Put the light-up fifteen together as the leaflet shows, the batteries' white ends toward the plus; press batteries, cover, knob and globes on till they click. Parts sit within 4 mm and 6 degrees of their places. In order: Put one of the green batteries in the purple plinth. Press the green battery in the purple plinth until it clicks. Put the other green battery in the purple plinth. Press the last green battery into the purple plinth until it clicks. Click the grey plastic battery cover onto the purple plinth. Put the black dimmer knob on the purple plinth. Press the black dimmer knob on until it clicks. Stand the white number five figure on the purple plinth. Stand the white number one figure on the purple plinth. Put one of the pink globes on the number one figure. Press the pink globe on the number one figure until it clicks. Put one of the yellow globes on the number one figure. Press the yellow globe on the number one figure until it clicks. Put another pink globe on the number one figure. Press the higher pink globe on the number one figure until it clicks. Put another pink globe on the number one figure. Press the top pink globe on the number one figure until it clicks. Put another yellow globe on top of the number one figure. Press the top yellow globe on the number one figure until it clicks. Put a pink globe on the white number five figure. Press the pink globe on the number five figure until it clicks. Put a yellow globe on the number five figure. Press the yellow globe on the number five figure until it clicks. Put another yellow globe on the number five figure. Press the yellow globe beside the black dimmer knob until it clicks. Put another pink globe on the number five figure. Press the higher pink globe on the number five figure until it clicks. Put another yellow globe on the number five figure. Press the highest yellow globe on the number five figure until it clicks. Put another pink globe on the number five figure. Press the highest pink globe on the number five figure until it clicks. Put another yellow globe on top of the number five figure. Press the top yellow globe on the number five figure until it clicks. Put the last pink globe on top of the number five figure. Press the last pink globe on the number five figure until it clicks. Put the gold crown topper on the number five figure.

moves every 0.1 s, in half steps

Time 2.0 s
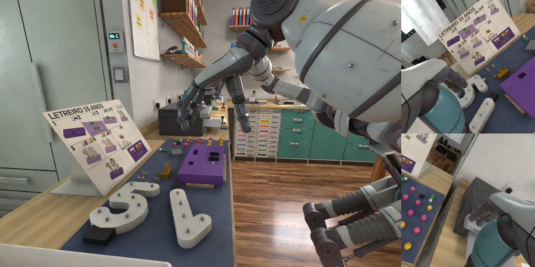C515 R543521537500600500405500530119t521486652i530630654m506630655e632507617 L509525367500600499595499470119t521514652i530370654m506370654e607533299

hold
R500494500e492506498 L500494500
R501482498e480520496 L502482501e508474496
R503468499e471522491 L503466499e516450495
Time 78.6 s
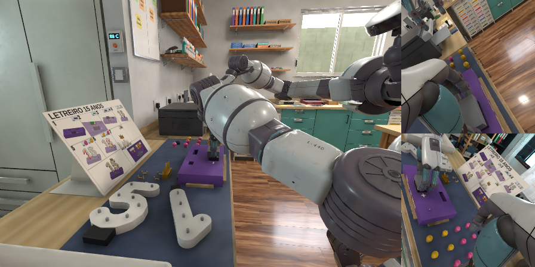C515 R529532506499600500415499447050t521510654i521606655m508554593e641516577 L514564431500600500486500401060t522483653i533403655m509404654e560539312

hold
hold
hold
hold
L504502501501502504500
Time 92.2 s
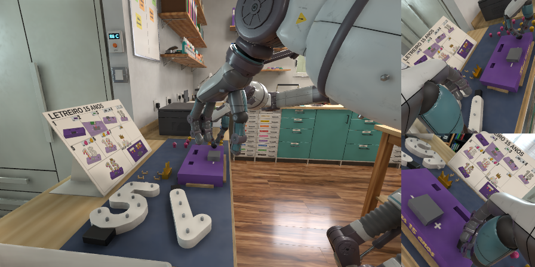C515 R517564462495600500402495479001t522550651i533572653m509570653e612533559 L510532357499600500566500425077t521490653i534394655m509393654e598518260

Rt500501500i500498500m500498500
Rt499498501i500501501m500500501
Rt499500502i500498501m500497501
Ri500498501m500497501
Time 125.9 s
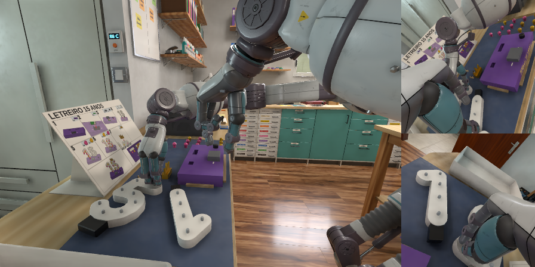C515 R465573391498600499477498403000t521553653i533566654m509565653e561518478 L510532357499600499567500426021t521470654i522413655m509445593e600514258

R516500502
Ri500497499
hold
Rm500498499
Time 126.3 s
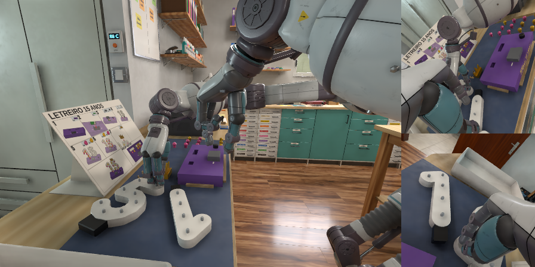C515 R466573391499600498477498403000t522553652i534565654m508565654e562518481 L510532357499600499567500426021t521470654i522413655m509445593e600514258

Rt500504499i499498500
R502498500t499489503i502513503m501514503
R502494500t499459505i503537505m501534505
R500492500t498444501i502555501m502559501
R500492500t501448497i499549497m500548499
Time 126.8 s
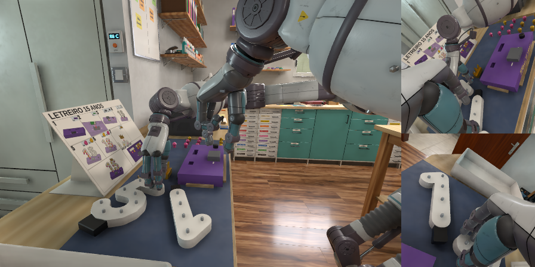C515 R466572391499600498477498403058t520520657i537599659m510597659e561518481 L510532357499600499567500426021t521470654i522413655m509445593e600514258

R500492500t501469495i497529495
R500490500i498511497m499511497
R498488500e498486498
R498486500
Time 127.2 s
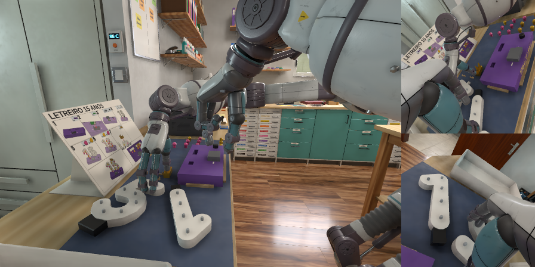C515 R466570391499600498477498403117t521490653i534627655m509627655e561516481 L510532357499600499567500426021t521470654i522413655m509445593e600514258

R498482498
R498484498
R496482499
R496484499500502502500
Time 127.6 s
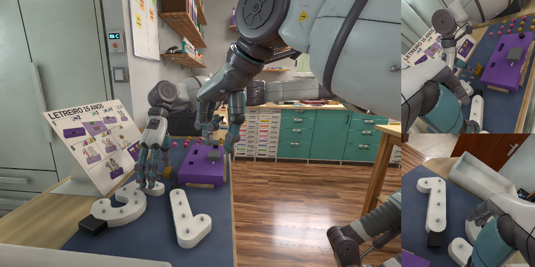C515 R466566391499600498477498403118t521489653i534628654m509627654e561514481 L510532357499600499567500426021t521470654i522413655m509445593e600514258

R492484497501502504500
R483488496501504504500
R475492493501506506500
R468496490503506508500
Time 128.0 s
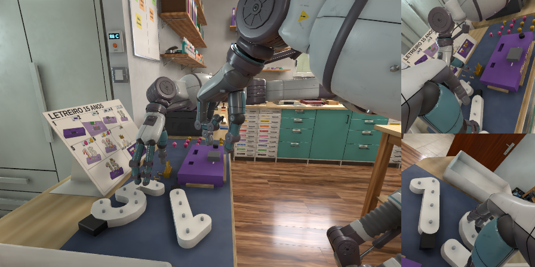C515 R462563390496600499474498403118t521489653i534628654m509627654e561512479 L510532357499600499567500426021t521470654i522413655m509445593e600514258

R466498489503506508500
R466500489501508508500
R468500490501508508500
R473502492501506508500
